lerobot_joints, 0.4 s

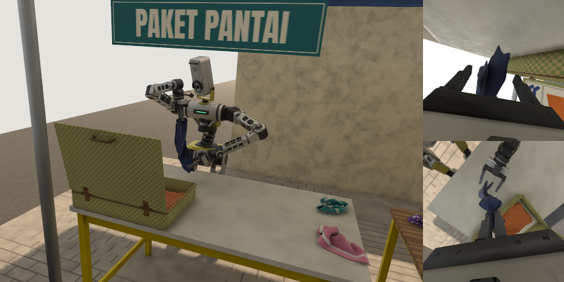R joints 117 14 -87 76 118 -97 -84, 441 0 418, -1 16 -99, 50 86 14, 7. L joints 77 54 -115 116 85 0 160, 402 50 121, 31 -83 -46, 94 35 0, 90. Torso joints 454. Base. Camera 2054 746 808, -91 -31 -28, -34 94 6
{"right_j1.pos": 116.6, "right_j2.pos": 14.4, "right_j3.pos": -86.7, "right_j4.pos": 75.9, "right_j5.pos": 117.5, "right_j6.pos": -96.9, "right_j7.pos": -83.8, "right_grip.pos": 7, "left_j1.pos": 76.6, "left_j2.pos": 54.3, "left_j3.pos": -114.6, "left_j4.pos": 115.9, "left_j5.pos": 85.1, "left_j6.pos": 0.2, "left_j7.pos": 159.9, "left_grip.pos": 82, "t1.pos": 454.1, "forward.pos": 0.0, "left.pos": 0.0, "turn_left.pos": 0.0}

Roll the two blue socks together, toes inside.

{"right_j1.pos": 116.6, "right_j2.pos": 14.4, "right_j3.pos": -86.7, "right_j4.pos": 75.9, "right_j5.pos": 117.6, "right_j6.pos": -96.9, "right_j7.pos": -83.9, "right_grip.pos": 6, "left_j1.pos": 76.6, "left_j2.pos": 54.3, "left_j3.pos": -114.5, "left_j4.pos": 115.9, "left_j5.pos": 85.1, "left_j6.pos": 0.2, "left_j7.pos": 159.9, "left_grip.pos": 55, "t1.pos": 454.1, "forward.pos": 0.1, "left.pos": 0.0, "turn_left.pos": 0.0}
